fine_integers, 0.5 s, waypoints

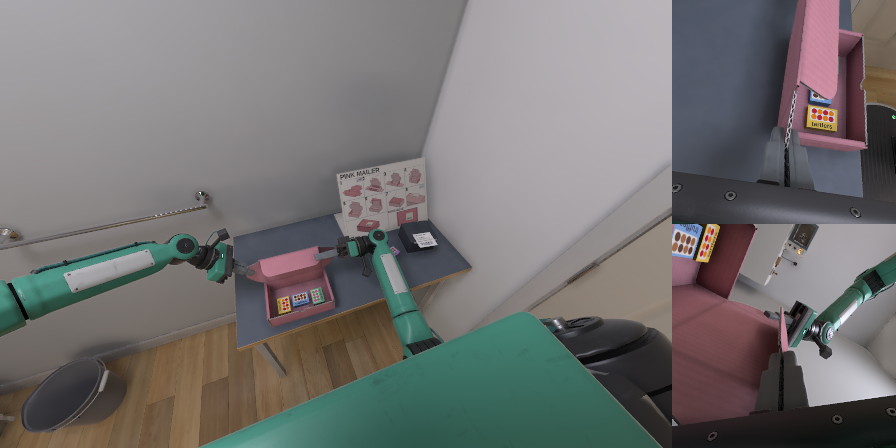R 561 -115 956, 4 100 0, -62 3 78, 2. L 596 106 933, -4 -65 -76, -100 5 1, 2. Base. Camera 133 -26 1556, 66 -23 -72, -33 -94 0
56094,-11484,95550,-6062,18356,18051,154,59596,10608,93282,17613,-18409,6337,187,0,0,0

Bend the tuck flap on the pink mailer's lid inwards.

55300,-14673,96955,-2321,21032,20422,3940,59535,10610,93250,17664,-18451,6220,0,15,3,1
